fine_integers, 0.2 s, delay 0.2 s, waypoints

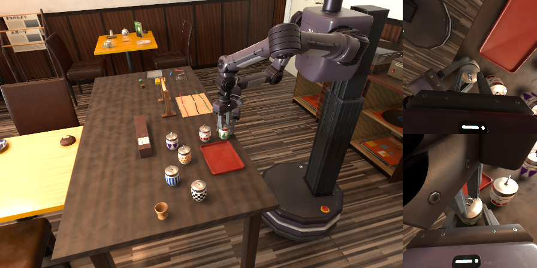R 510 118 817, 30 75 -59, 93 -37 0, 53. L 510 121 858, 0 0 -100, 80 60 0, 34. Camera 648 1133 1502, -2 -82 -57, -100 5 -4
50987,11849,81662,-20027,-13618,-10214,5334,50992,12058,85808,-14063,-28089,-20,3398

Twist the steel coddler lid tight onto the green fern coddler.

50966,11877,81535,-20028,-13619,-10283,8434,51021,12057,86336,-14047,-28089,-39,3398
